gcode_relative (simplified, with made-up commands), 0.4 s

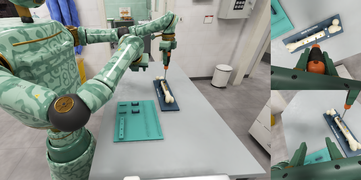R 477 118 1071, 1 71 -71, 100 -1 1, 50. L 622 263 1059, 3 1 -100, 44 90 3, 33. Base. Camera 572 -495 1345, -15 82 -54, 99 16 -3

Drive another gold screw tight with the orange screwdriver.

T2 G91 G1 X-0.3 Y1.4 Z7.7 A-0.6 B-0.5 C24.2 S0.1
